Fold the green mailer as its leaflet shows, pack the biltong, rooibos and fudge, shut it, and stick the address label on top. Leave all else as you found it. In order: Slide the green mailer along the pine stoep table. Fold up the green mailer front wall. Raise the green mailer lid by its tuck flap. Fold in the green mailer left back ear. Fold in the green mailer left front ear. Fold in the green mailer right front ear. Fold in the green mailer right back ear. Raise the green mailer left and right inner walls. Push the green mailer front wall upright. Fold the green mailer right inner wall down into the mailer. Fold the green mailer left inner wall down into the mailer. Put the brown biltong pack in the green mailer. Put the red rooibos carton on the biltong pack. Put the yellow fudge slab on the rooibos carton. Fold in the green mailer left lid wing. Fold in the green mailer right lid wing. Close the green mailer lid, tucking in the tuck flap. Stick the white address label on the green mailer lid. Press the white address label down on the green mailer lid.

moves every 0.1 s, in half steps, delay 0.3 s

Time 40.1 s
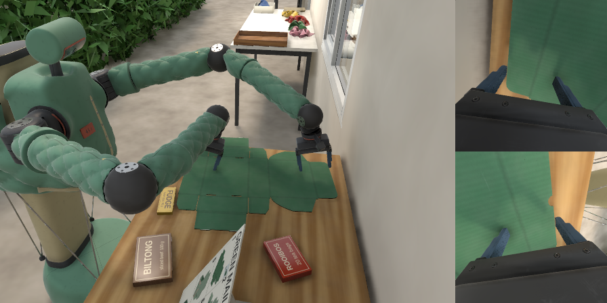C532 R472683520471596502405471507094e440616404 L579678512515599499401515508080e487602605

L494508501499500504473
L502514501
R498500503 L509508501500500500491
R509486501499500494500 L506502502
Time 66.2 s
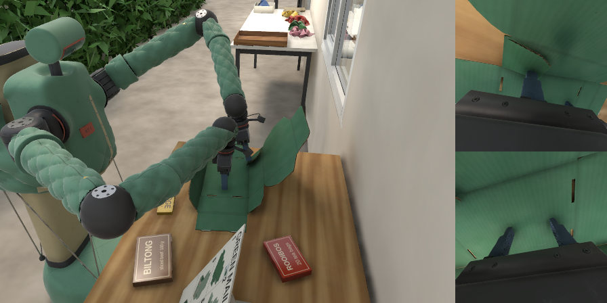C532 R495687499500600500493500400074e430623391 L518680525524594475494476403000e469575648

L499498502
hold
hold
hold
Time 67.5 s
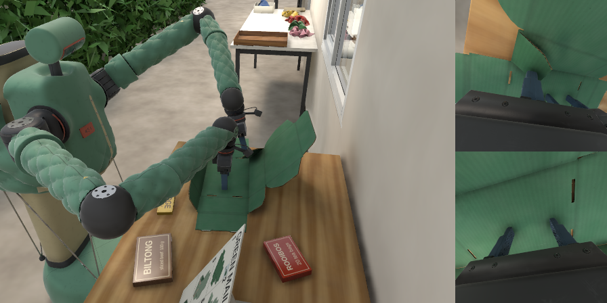C532 R495687499500600500493500400074e430623391 L514673533525593472494473404000e463573661

L412474566505502503500e458532580
L385470555516502501500
L381470547519500501500
L375472538519500501500e460470524
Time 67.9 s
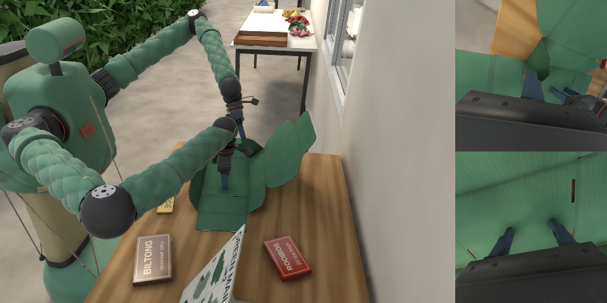C532 R495687499500600500493500400074e429624391 L509669547524588460494460408000e453582684

L374480528516500501500e467468514
L375500517512500501500e478478507
L381518509509500501500e493488500
L428528499e511498488
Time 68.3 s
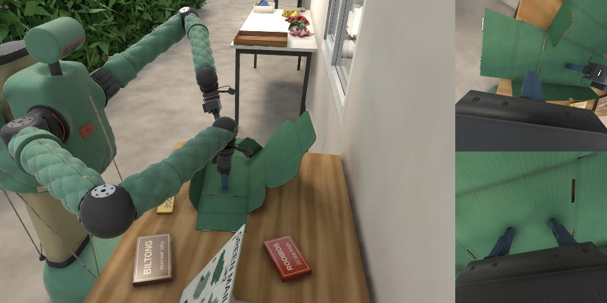C532 R495687499500600500493500400074e430624391 L484663558525592471494471404000e443576692

L478530493e522504481
L505538489e530512477
L513542487e534516475
L516544487
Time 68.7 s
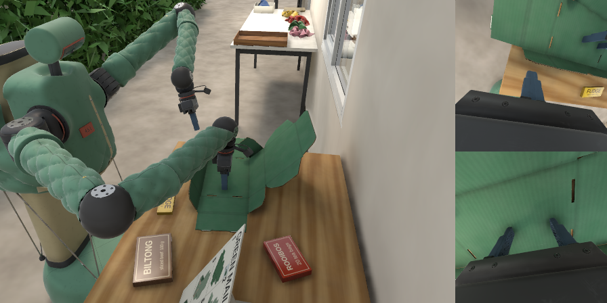C532 R495687499500600500493500400074e430624391 L465667560525594475494476403000e442575691

L519538489e537540489
L531514497e526554508
L548488501e511534512
L559478492e512508493
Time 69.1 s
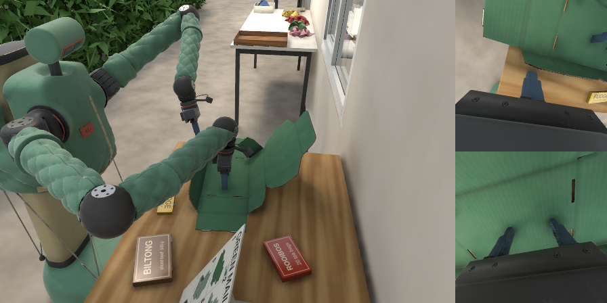C532 R495687499500600500493500400074e430624391 L468676557524594475494476403000e449580688

L562480477e522498474
L554486459499502504500e533492455
L545490448500502510500
L533496438500504514500
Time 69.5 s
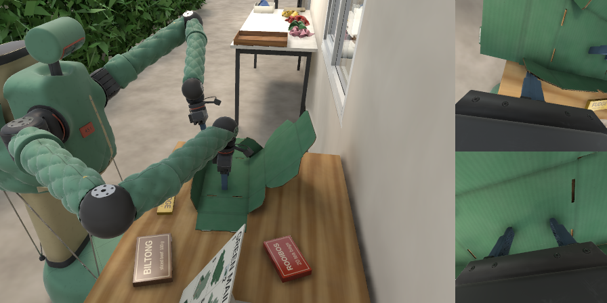C532 R495687499500600500493500400074e430624391 L479675556524594475494476403000e451583687

L519500433500504517500
L502508436501504520500
L488512439501506520500e545514437
L478518447500504514500e537510445
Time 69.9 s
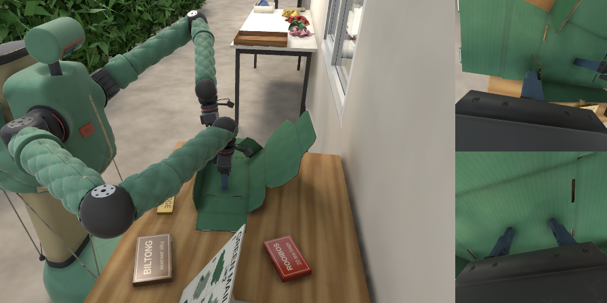C532 R495687499500600500493500400074e430624391 L488674544515596475494476403000e460582674

L471516454
L468514469499500502500
L469512479
L476508489
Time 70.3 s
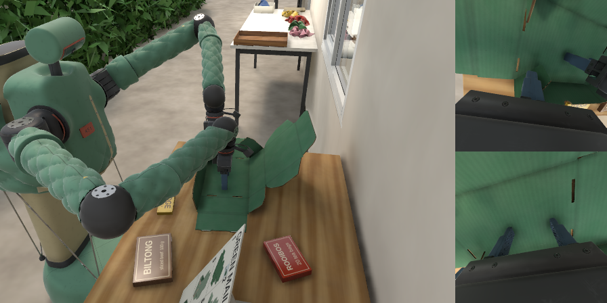C532 R495687499500600500493500400074e430623391 L485677532502597476494476403000e467583662

L486502495
hold
hold
hold
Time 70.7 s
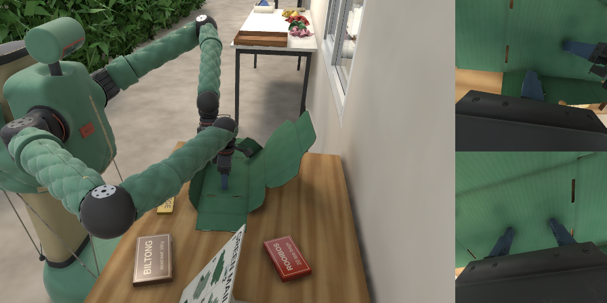C532 R495687499500600500493500400074e430623391 L480680528502597476494476403000e469583660

hold
hold
L496498499
hold
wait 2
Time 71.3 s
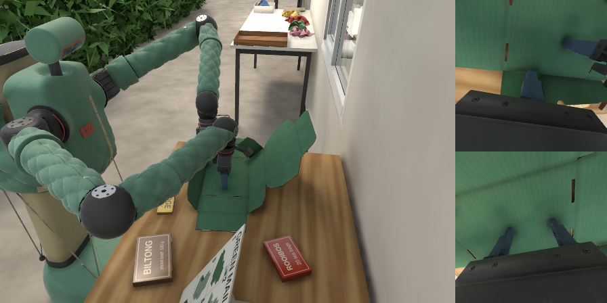C532 R495687499500600500493500400074e430623391 L479680528502597475494476403000e468583660

L500496500
L502494504
L517486514
L533478527e490506525
L532474541500500493500e481500535
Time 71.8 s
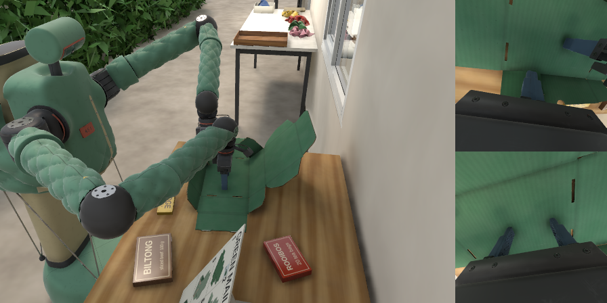C532 R495687499500600500493500400074e430623391 L479679528502597475494476403000e468583660

L526474551499498487500e471496546
L512480557500496483500
L505476557501494481500
L508444542510498490500
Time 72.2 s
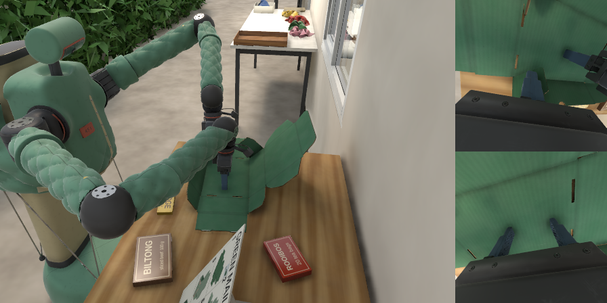C532 R495687499500600500493500400074e430624391 L486675537506597475493475403000e463582669

R497506491501500498475 L517408518519500501525e486454485
R490474464503500495500 L526414472522500510500e515444428
R481438436508500488460 L531440429523502516540e544454382
R465418420513500485475 L529474404523502516540e561476360
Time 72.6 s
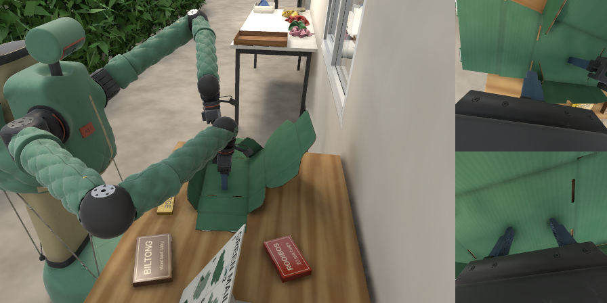C532 R495687498501600500493500400074e429624391 L489664546514597481493482402000e456576675

R447420418516500484480 L526500401519502515540e564496360
R433434423515502486500 L517544425512500511523e557520387
R426444428515502486486 L511582455508500506509e552542419
R420456433515502486500 L506608485e546556449
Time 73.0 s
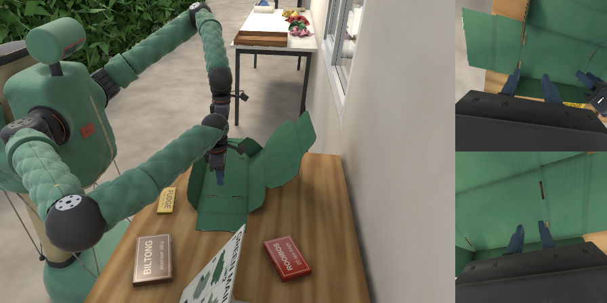C532 R488673483510599508493509401014e410620376 L495657528503600497493497400065e465569649

R412468438513502485500 L501610498e539558468
R400494452512502486500 L498584503e529548479
R399518470510502490500 L497550501e520534485
R438528492504502493500 L499526502e513522487
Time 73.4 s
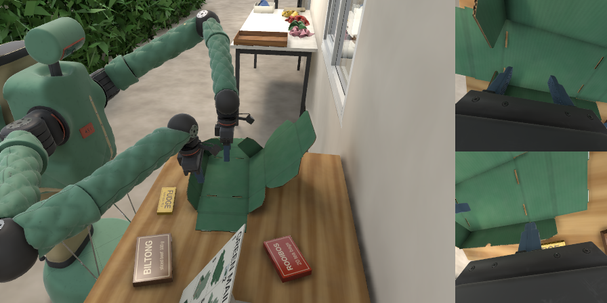C532 R471663468522596518493520402000e381622360 L497678522500600501494501400074e474577638

R484532506 L501518503e511518488
R511538512 L502514504e508516491
R517542511 L501512503e508514491
R515544510 L499510502500500500500e510514490
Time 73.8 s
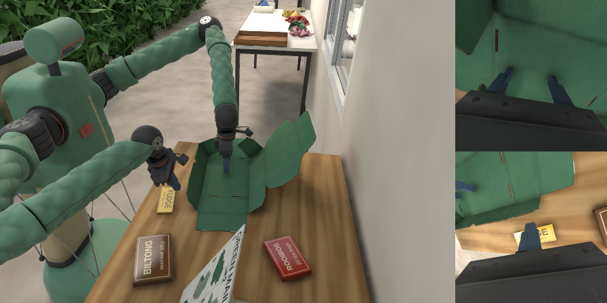C532 R457669465528593522493524403000e365627355 L497686522500600500493500400074e476581636

R519538508 L497512501e510514490
R534514499 L497514501e508514488
R551486493
R559472502
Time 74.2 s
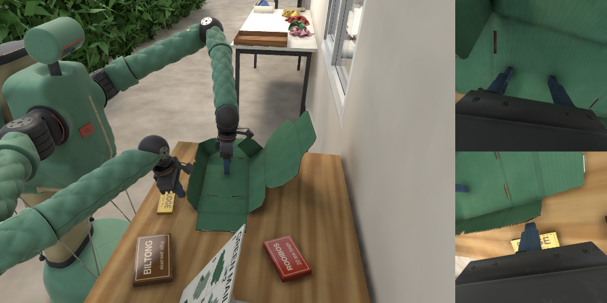C532 R461678466528594521493524403000e369629356 L497687522500600500493500400074e476581636

R564474517500500500500e561488520
R559480535499498504500e576484527
R551484549502498508500e585486536
R539492560500496514500
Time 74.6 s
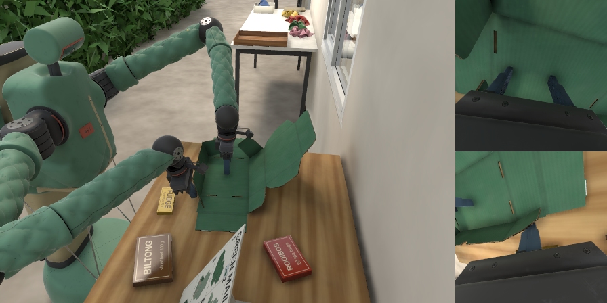C532 R474675467527594522493524403000e378628359 L497687522500600500493500400074e476581636

R525498563499496519500
R509506564501494520500
R498512564501494520500
R485516558503496514500
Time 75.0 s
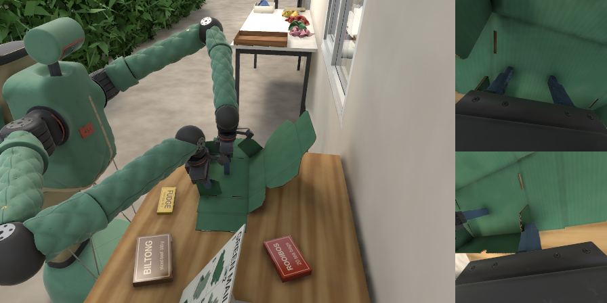C532 R483673478517596522493524403000e396625367 L497687522500600500493500400074e476581636

R477520548503500507500e535506524
R471518536501500503500
R472512527
R480508515
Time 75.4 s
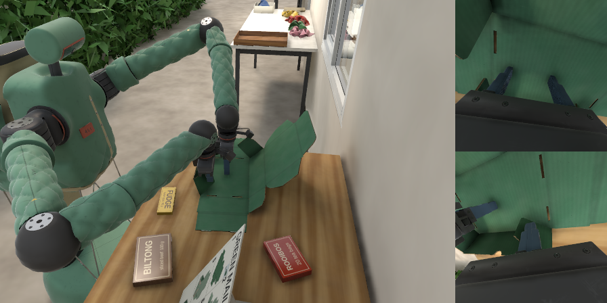C532 R481677490506597524493525403000e407626373 L497687522500600500493500400074e476581636

R487504508
hold
hold
hold
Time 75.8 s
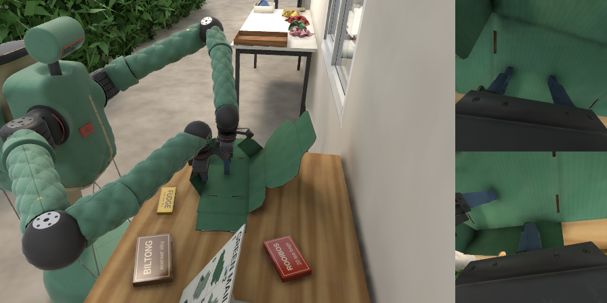C532 R477680493505597524493524403000e408626373 L497687522500600500493500400074e476581636

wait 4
R503496499
R508494496
R520486485
R530478470
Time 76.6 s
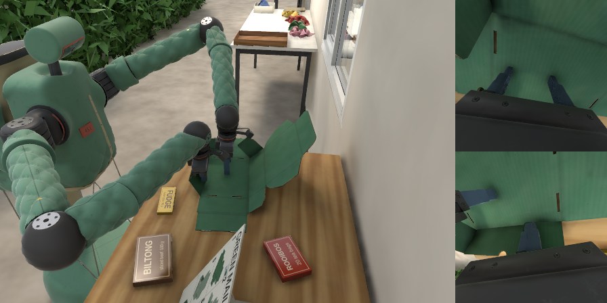C532 R476680493505597524493524403000e408626373 L497687522500600500493500400074e476581636

R530474455500502493500
R520474449499504487500
R507478444498504482500e451498472
R502484441501504481500e440502467
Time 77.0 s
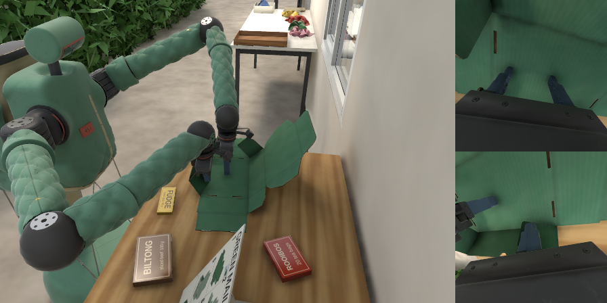C532 R482677488506597524493525403000e405626371 L497687522500600500493500400074e476581636

R525488435512502489500e442516468
R558488428524500500500e458528476
R574488427531498504500e473530486
R578488427534498504500e486530493 Le509516494
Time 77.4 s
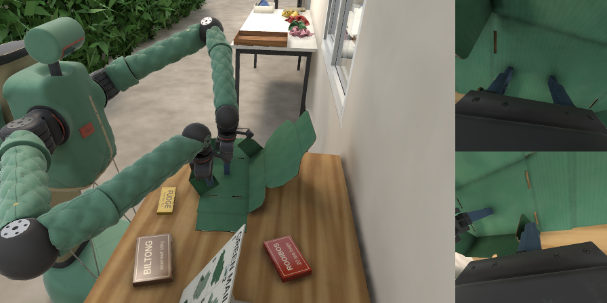C532 R484673476518595525494526404000e392626365 L497687522500600500493500400074e476581636

R577490436533496505500e504534501
R583492445533496505500e527528511
R594506465533496505500 L498514503
R603510483532494507500
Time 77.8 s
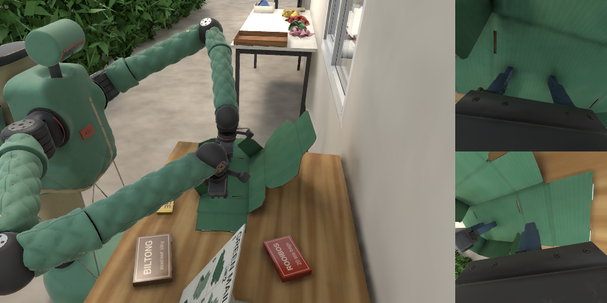C532 R499671459515587546494548412000e388632362 L497687522500600500493500400074e476581636

R609514496529492507500
R600516502527492506500e590542556
R561516513518496502500e566528542
R520518523
